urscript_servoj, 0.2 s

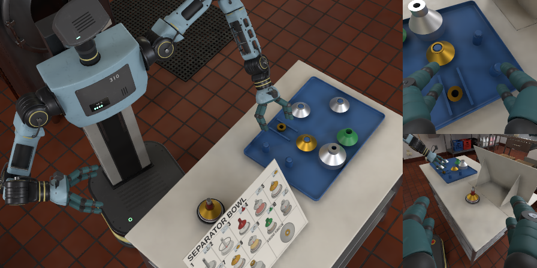R joints 10 37 21 127 -77 88 -123, 411 -196 303, 33 87 -37, 94 -34 3, 112, tips 19 -66 131, 19 66 131, -19 66 131, -19 -66 131. L joints 16 118 -60 117 41 4 147, 422 481 93, 70 -11 -71, -15 -99 0, 86, tips 19 51 131, 19 -51 131, -19 -51 131, -19 51 131. Torso joints 633. Base. Camera 1246 -214 1627, -51 24 -83, 54 84 -9
servoj([0.1814, 0.6539, 0.3751, 2.2211, -1.3475, 1.5425, -2.1504]) # right
rq_move(0) # right
set_thumb([0.019, -0.066, 0.131]) # right
set_index([0.019, 0.066, 0.131]) # right
set_middle([-0.019, 0.066, 0.131]) # right
set_ring([-0.019, -0.066, 0.131]) # right
servoj([0.2840, 2.0581, -1.0416, 2.0449, 0.7147, 0.0721, 2.5610]) # left
rq_move(59) # left
set_thumb([0.019, 0.051, 0.131]) # left
set_index([0.019, -0.051, 0.131]) # left
set_middle([-0.019, -0.051, 0.131]) # left
set_ring([-0.019, 0.051, 0.131]) # left
set_torso([0.633])
set_base([0.000, 0.000, 0.0000])

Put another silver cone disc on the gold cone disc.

servoj([0.1839, 2.0824, -1.0553, 1.8671, 0.7441, 0.2200, 2.6099]) # left
set_thumb([0.019, 0.050, 0.131]) # left
set_base([0.000, 0.000, 0.0002])
